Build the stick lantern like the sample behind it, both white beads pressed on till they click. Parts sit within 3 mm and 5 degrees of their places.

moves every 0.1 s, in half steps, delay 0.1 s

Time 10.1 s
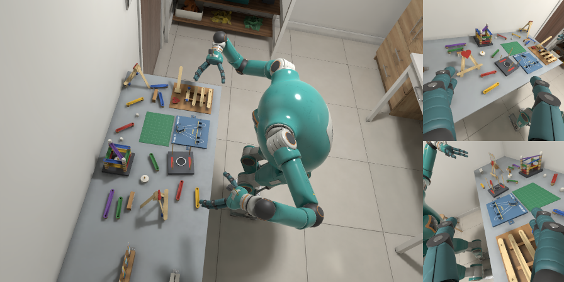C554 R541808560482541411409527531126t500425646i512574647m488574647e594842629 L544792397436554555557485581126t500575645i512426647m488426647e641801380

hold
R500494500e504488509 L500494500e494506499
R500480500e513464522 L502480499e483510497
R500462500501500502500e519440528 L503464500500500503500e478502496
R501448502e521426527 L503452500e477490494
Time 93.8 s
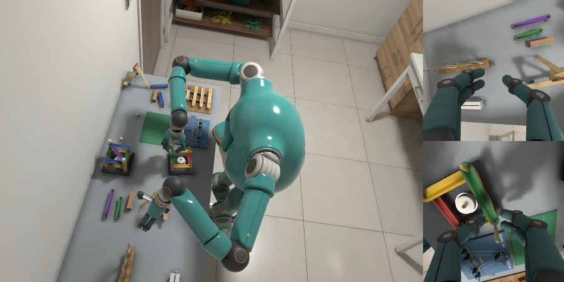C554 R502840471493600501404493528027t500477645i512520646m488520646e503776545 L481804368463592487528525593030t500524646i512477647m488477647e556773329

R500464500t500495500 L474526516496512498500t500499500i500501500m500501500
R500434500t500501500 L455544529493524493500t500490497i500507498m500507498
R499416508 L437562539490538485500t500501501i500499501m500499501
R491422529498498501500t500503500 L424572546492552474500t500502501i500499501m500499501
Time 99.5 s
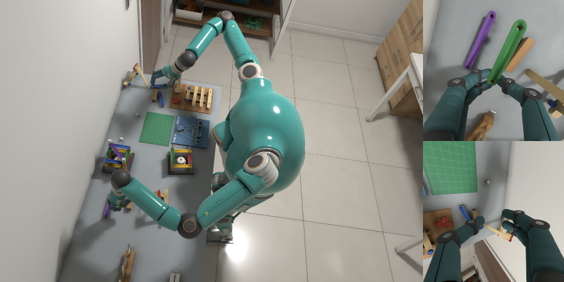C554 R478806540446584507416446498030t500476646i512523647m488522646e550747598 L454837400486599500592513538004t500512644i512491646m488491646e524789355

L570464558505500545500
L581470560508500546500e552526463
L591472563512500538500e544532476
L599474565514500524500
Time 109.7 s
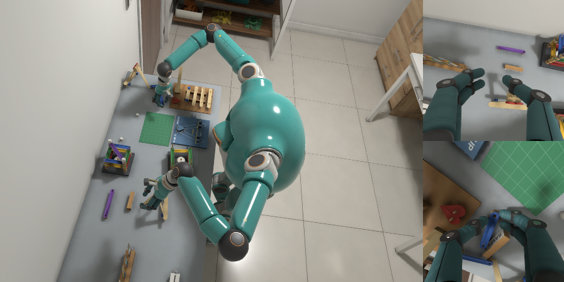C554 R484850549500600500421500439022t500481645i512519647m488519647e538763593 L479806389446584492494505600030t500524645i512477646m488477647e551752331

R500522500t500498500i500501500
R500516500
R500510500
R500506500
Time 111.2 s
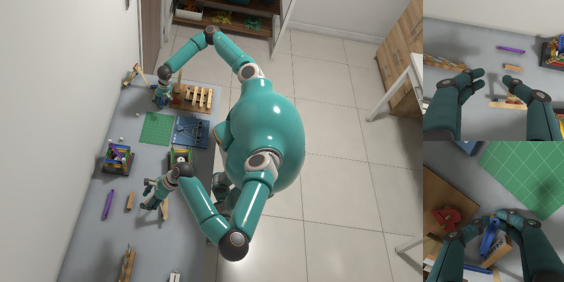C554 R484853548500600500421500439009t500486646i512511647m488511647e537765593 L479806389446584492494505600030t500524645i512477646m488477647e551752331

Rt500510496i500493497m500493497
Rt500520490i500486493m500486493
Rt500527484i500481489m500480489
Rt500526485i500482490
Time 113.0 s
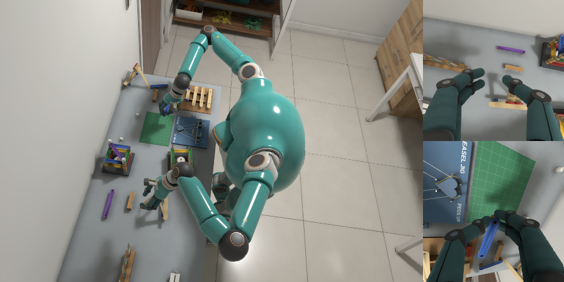C554 R491833514467594495406466492004t500489644i512509646m488509646e529767587 L479806389446584492494505600030t500524645i512477646m488477647e551752331

R521460380459574497500
R520460379460574489500
R519460377468574476500
R520458376482572464500e417508360
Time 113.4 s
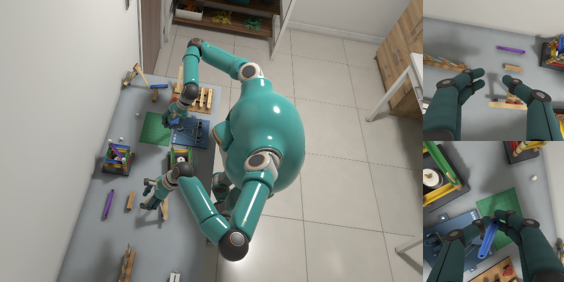C554 R496824488466593487417476551004t500489644i512509646m488509646e513776567 L479806390446584492494505600030t500524645i512477646m488477647e551752331

R520460376499566457500e424484339
R519464377511560456500e440458334
R517484395515546465500e464448362
R514506422512532479500e482472398
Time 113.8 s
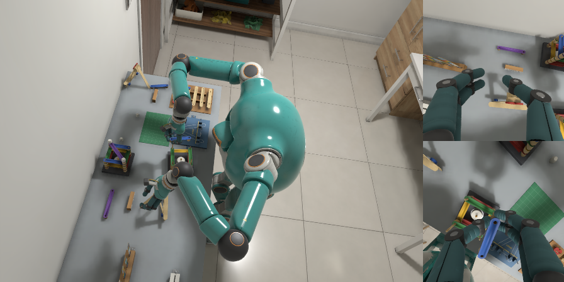C554 R501816462492600500446496584004t500489644i512509646m488509646e500768533 L478805389446584492494505600030t500524645i512477646m488477647e551752331

R506524457508520490500e496502442
R503532483503512498500
R500520497
R500510500
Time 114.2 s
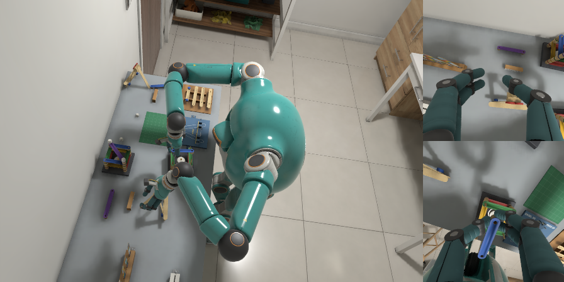C554 R503821454499600506457494590004t500489644i512509646m488509646e500769525 L478805389446584492494505600030t500524645i512477646m488477647e551752331

hold
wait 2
R500502500t500524487i500480490
R501502494
R500504490500498500500
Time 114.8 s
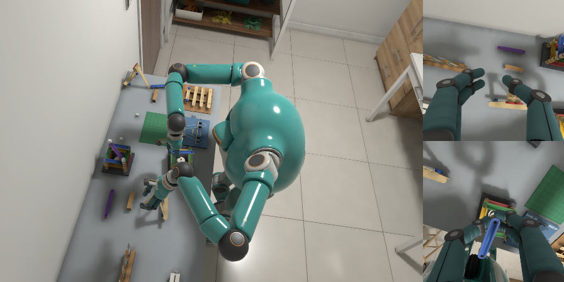C554 R503821454499600506457494590004t500489644i512509646m488509646e500770525 L479806389446584492494505600030t500524645i512477646m488477647e551752331

R500504490
R500504490
R500504490
R500504490
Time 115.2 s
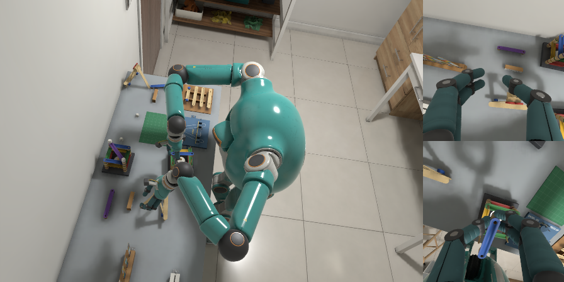C554 R503822452499600506456494590004t500489644i512509646m488509646e500770523 L479806389446584492494505600030t500524645i512477646m488477647e551752331

R500504490500498503500
R501504492
R501504494
R500506497
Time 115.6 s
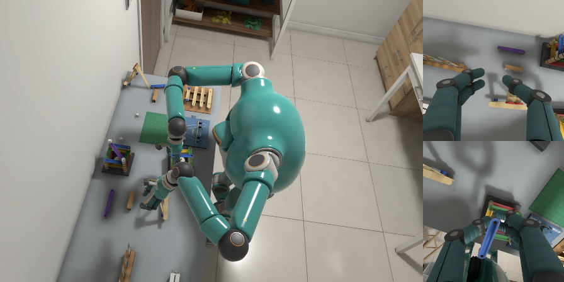C554 R503823450498600506455494589004t500489644i512509646m488509646e500770521 L479806389446584492494505600030t500524645i512477646m488477647e551752331

R502508499
R500510500
R500512500
R500512500
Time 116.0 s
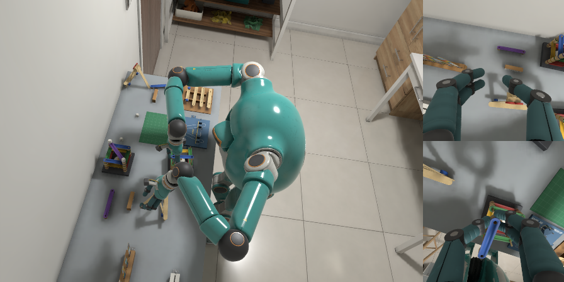C554 R503825450498600506456494589004t500489644i512509646m488509646e500772521 L479806389446584492494505600030t500524645i512477646m488477647e551752331

R500512500
R500512500
R500512500
R500510500
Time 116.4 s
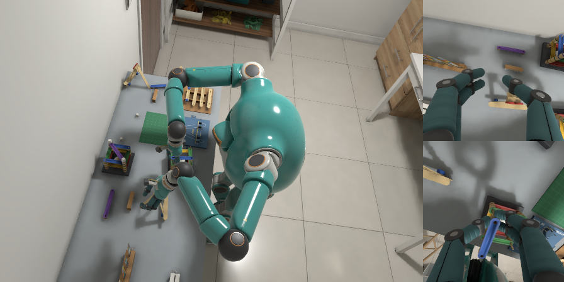C554 R503828450498600506456494589004t500489644i512509646m488509646e501773521 L479806389446584492494505600030t500524645i512477646m488477647e551752331

R500510500
R500510500
R500512500
R500512500
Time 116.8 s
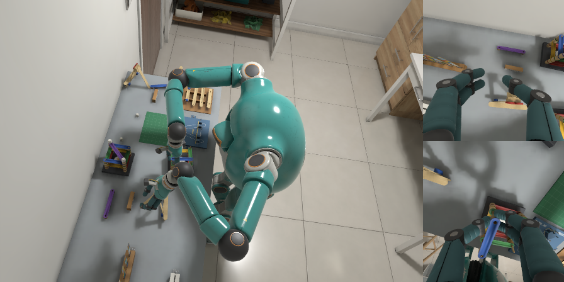C554 R503830450498600505456494589004t500489644i512509646m488509646e501774521 L479806389446584492494505600030t500524645i512477646m488477647e551752331

R500512500
R500512500
R500510500
R500510500
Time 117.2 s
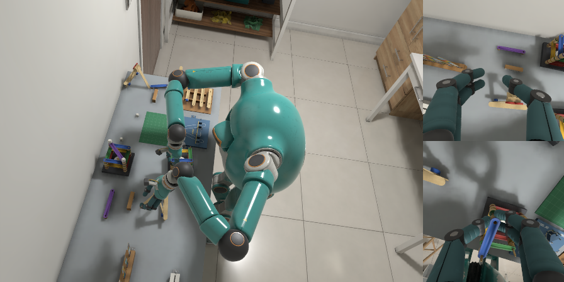C554 R503832450498600506456494589004t500489644i512509646m488509646e501776521 L479806389446584492494505600030t500524645i512477646m488477647e551752331

R500510500
R500512500
R498512501
R498510501
